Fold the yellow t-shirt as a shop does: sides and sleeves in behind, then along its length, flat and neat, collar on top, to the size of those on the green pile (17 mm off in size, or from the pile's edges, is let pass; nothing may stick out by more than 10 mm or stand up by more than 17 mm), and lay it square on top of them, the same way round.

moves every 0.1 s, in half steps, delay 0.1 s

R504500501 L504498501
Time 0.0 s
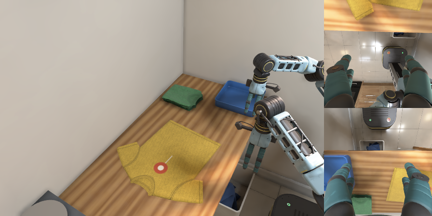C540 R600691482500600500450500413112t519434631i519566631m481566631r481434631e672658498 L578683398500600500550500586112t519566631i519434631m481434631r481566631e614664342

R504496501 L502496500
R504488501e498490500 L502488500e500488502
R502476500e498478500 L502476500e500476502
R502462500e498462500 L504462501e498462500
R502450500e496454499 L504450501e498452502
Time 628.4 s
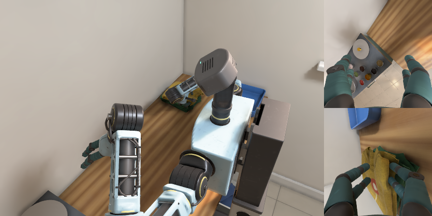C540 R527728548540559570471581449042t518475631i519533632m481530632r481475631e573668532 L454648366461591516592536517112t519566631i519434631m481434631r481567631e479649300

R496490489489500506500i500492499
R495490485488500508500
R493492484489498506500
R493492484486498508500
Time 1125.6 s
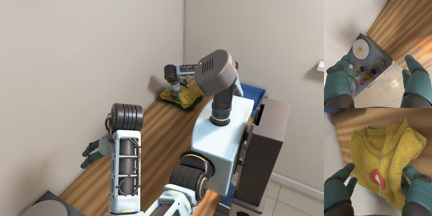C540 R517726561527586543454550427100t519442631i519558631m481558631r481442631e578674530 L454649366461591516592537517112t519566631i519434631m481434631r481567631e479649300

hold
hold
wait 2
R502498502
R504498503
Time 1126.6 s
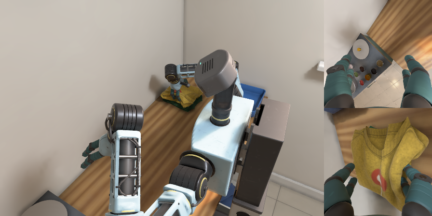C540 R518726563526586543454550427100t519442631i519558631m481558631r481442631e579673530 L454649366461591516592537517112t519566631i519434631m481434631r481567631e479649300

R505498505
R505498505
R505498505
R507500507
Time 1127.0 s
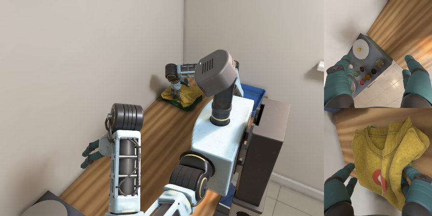C540 R518726564526587543454550427100t519442631i519558631m481558631r481442631e579673530 L454649366461591516592537517112t519566631i519434631m481434631r481567631e479649300

R507500507
hold
R505500505
R505502505
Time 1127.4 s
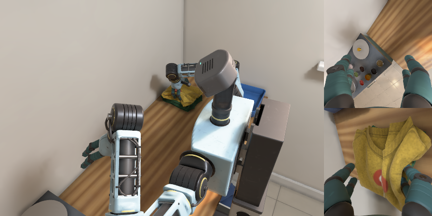C540 R519726565527586543454550427100t519442631i519558631m481558631r481442631e580673530 L454649366461591516592537517112t519566631i519434631m481434631r481567631e479649300

R505502505
R503502505
R503502505
R504502503
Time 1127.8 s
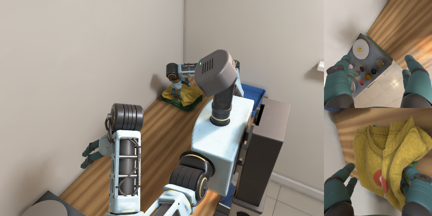C540 R520726566527587543454550427100t519442631i519558631m481558631r481442631e580673530 L454649366461591516592537517112t519566631i519434631m481434631r481567631e479649300

R504502503
hold
hold
hold
hold
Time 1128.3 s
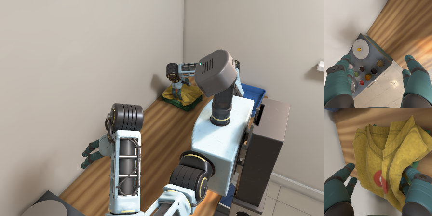C540 R520727567526587543454550427100t519442631i519558631m481558631r481442631e580673530 L454649366461591516592536517112t519566631i519434631m481434631r481567631e479649300

hold
hold
R502500500
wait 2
R502498498i500499500
R501498496
R499496494
R497496491
R498494489
R498494489
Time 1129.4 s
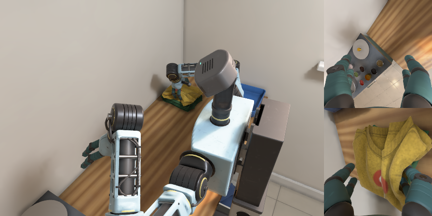C540 R520726566527586543454550427099t519442631i519558631m481558631r481442631e580673530 L454649366461591516592537517112t519566631i519434631m481434631r481567631e479649300

R496496489
R496498489
R496498489
R496498489
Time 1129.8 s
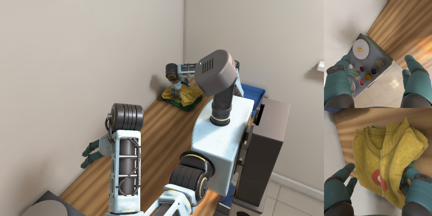C540 R519726564526586543454550427099t519442631i519558631m481558631r481442631e580673530 L454649366461591516592537517112t519566631i519434631m481434631r481567631e479649300

R496496489
R496498489
R496498489
R494498489
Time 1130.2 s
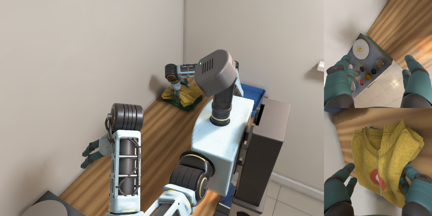C540 R518725563527586543454550427099t519442631i519558631m481558631r481442631e579673530 L454649366461591516592537517112t519566631i519434631m481434631r481567631e479649300

R494498489
R494498487
R496500487
R496500489
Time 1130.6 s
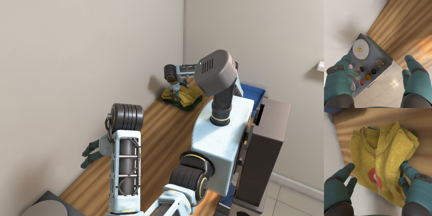C540 R517725561526586543454550427099t519442631i519558631m481558631r481442631e578674530 L454649366461591516592537517112t519566631i519434631m481434631r481567631e479649300

R496500489
R496498489
R496498489
R496498489
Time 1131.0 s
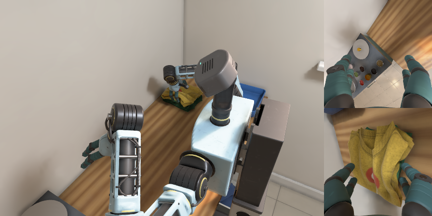C540 R516725559527586543454550427099t519442631i519558631m481558631r481442631e577674531 L454649366461591516592537517112t519566631i519434631m481434631r481567631e479649300

R496498489
R496498489
R496500489
R497500491
